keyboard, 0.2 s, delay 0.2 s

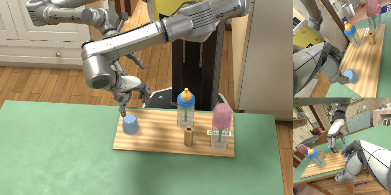R -81 978 1137, 71 60 -37, -46 -1 -89, 77, tips 11 4 134, 25 98 136, 7 98 136, -12 98 131. L -81 997 985, 1 100 0, -75 1 -66, 74, tips 11 -6 134, 25 -95 136, 6 -96 135, -12 -96 131. Camera 1106, -3 70 72, 100 4 0

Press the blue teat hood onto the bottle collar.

R> a1 w1 L> a2 f7 s1
